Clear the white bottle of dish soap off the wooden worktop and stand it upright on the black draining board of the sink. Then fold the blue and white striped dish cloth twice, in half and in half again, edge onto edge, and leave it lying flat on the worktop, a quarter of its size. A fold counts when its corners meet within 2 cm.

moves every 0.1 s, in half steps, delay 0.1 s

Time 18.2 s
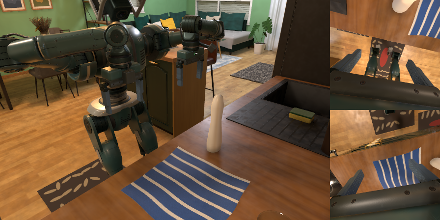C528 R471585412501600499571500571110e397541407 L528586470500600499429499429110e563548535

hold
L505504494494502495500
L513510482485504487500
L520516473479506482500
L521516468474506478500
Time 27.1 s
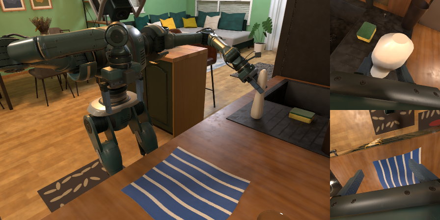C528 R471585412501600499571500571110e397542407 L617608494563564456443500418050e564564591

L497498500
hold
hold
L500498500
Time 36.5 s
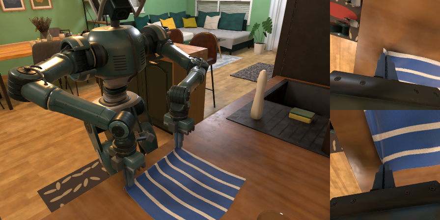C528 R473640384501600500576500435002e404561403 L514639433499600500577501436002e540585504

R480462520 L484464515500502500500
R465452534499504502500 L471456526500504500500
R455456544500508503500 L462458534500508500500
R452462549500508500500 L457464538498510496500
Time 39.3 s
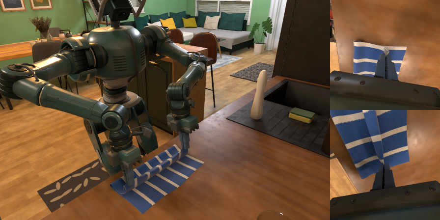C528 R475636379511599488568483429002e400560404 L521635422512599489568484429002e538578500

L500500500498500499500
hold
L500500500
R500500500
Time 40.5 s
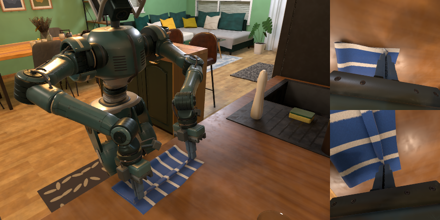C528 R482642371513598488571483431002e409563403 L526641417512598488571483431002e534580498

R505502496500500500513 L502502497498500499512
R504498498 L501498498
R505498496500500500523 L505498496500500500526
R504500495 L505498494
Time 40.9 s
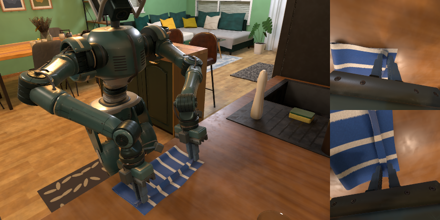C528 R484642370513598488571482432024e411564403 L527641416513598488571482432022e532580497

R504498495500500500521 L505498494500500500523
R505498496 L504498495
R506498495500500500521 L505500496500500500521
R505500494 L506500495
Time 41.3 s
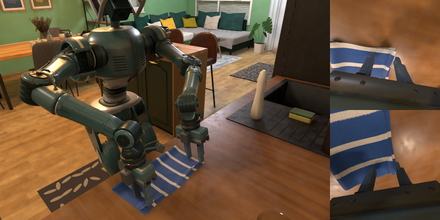C528 R485642369513598488571483432054e413564403 L528641415512598488571482432054e531580496

R504500495 L504498495
hold
hold
hold
R505470506500504500500e500482500 L499472502501504498500
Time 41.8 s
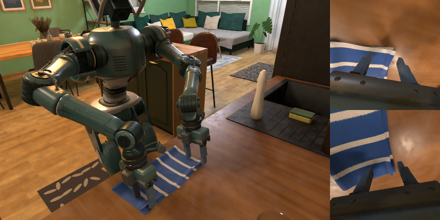C528 R486642368513598488571483432060e413565403 L529641414512598488571483432060e530580495

R511444513501512498497e500470500 L496446505501510496497
R522446524501522498500e509470502 L493446510500520493500
R528470533504530498500 L490470517504530491496
R535486536504534498500 L489486514506534489500
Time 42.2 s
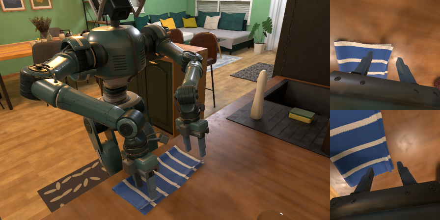C528 R489633372512598487562482424057e415559403 L528632415515598487562480424054e534575497

R533496537504536498495 L488496516505534486500
R534498538504534498500 L487500515504532488500
R534498538504534498497 L487500515506532489495
R534500538504536498500 L488500516506534489500
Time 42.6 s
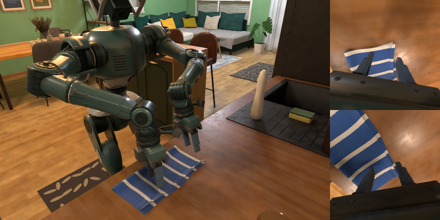C528 R496632380511599487540484410049e421558403 L525631419521597485540478411049e537573499

R534500538504536498500 L488498516504534488500
R534500538504534498500 L487498515504532488500
R533500537504534498495 L487500515506532489495
R533500537504536498500 L487500515506534489500
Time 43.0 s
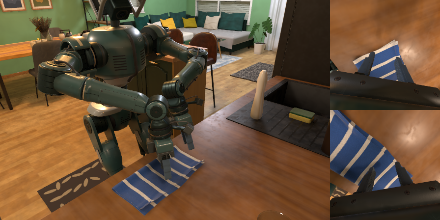C528 R504632388509599488515486402045e428558405 L522630422525595483514478403044e540572500

R534500538504536498500 L487500515504534488500
R534500538504534498500e536490512 L487498515504532488500
R534498538504534498495e538490513 L488498516504532488495
R534498538504536498500 L487498515504534488500
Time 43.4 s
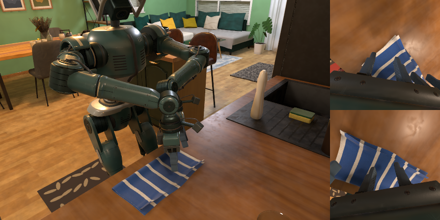C528 R511632396508599488489489401040e436556407 L519630425529593478488481403039e542570502

R534498538504536498500 L487500515506534489500
R534500538502534497500 L487500515506532489500
R540498544504534495495 L480498510506534489495
R542498548504536498500 L474496511505536486500
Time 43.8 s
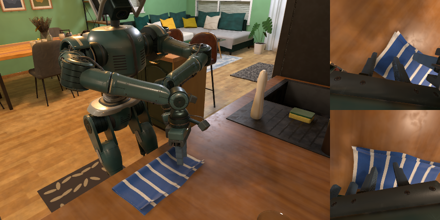C528 R519631404508599490464494407035e443557410 L517630429530591473463485408034e544568504

R533500537503538500500 L485500514505534486500
R533506537503536500500 L487506515507534488500e503498502
R533512537504534498496 L488512513506532489496
R526526529504526498500 L490524510504526491500
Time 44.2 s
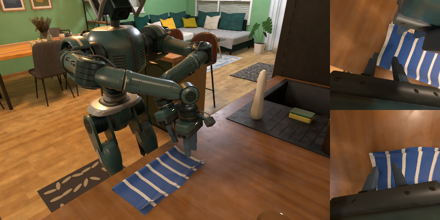C528 R526632413506599491440496420030e452558414 L513631432532589468439494421030e545567504

R519534519501518498500 L492534507502516494500
R508526509500510500500 L495526504501508496500
hold
R500500500
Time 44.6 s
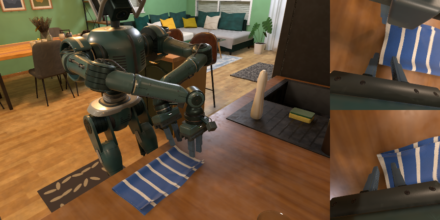C528 R529637416506599491431498428030e455561416 L512636433533588466431498428029e545569504

hold
R501502498 L500504500
R505518496 L500518497
R508534493 L498532493500500503500
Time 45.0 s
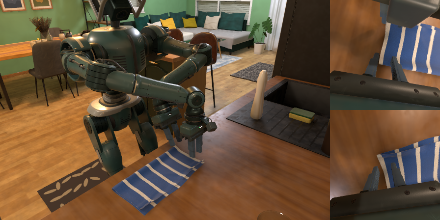C528 R529638416506599491431497428030e455561416 L512636433533588466431498428029e545569504

R506538492 L500534493
R505530494 L502528494
R501520498 L504516495
R501512498 L502508497
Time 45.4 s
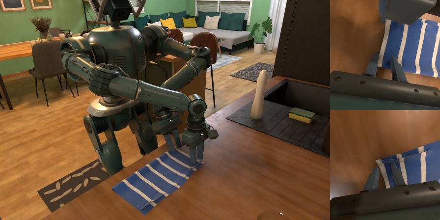C528 R531645415506599491431497427030e457566418 L512643431532589466431497427029e543573503

R500510500 L502508497
R500510500 L502508497
L502510497
hold
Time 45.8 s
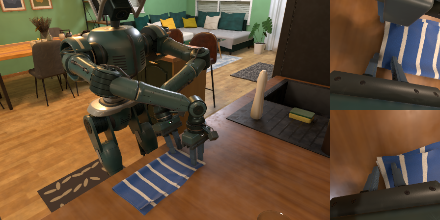C528 R531645415506599491431497428030e457566418 L512643431532588466431497428029e543573503

hold
L502510501503500500500
R500510500498500499490 L502510501503500500490
R500510500500500500490 L503510500502500501490
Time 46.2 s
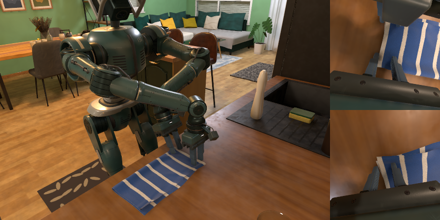C528 R531645414506599490431496428025e457566418 L512643431533588466431498428029e543573503

R500510500502500501490 L503510500502500501490
L503510502502498501492
R502510501501500498492 L502510501502498501490
R502510501501500498492 L502510501503500500495
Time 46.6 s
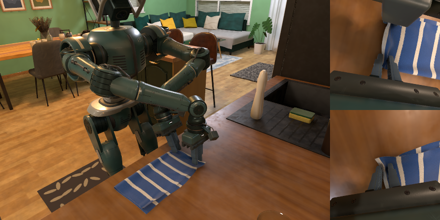C528 R531645414506599490431496428008e457566418 L512643431532588466432497427009e543573503

L502510501503500500495
hold
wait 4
R499510502 L502508501
R499502502 L502502501
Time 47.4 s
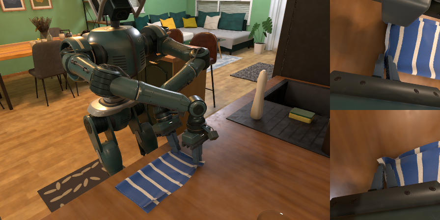C528 R531645414506599490431497428008e457566418 L512643431533588467432498427007e543573503

R500492500 L502492501
R498478499 L500478500
R498468499 L500466500
R500478500 L500476500
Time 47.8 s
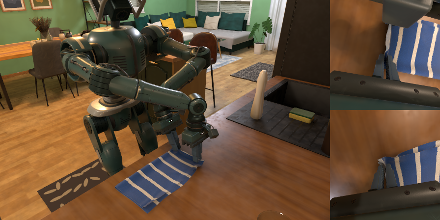C528 R531641414506599490431497428007e456564417 L513639431533589467432498427007e543570503

hold
R500500500
hold
hold
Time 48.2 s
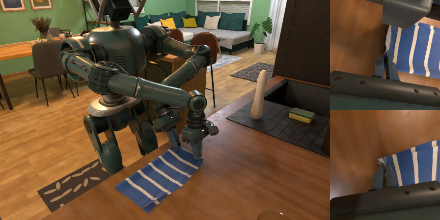C528 R531640415506599490431497428007e456563417 L513638431533589467432498427007e543570503

hold
R512478511 L510480510
R524456525 L522458524
R536450542501500498500 L538452540500502500500
R543460549501502498500 L547460547500504500500
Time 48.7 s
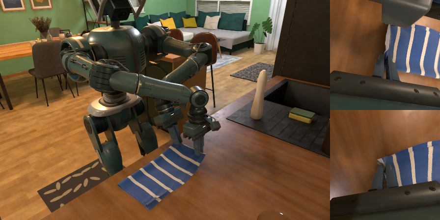C528 R533635417506599490431497428007e458561418 L515634433533589467431498427007e546567506

R550464554 L552466551
R551466555499502502500 L554466552499502502500
R551466555496502505500 L554466555495502504500
R551466552495502506500 L552466551492502507500
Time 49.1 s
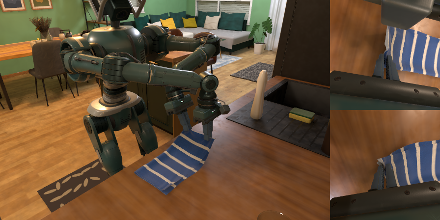C528 R545626429506599490430497429007e470558430 L527624445531588465430497429007e559560523

R544470545492500507500 L545472543494500508500
R533476532492500507500 L534478535494500508500
R519488519495500504500 L517488520
hold
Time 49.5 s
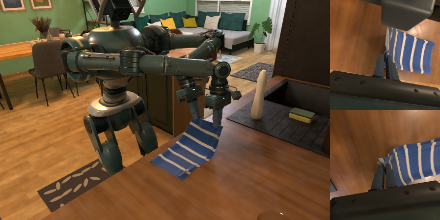C528 R553620438500599485430490430007e479558443 L536619454526588460429489430006e565558537

hold
R500500497
hold
R493498492 L493500492
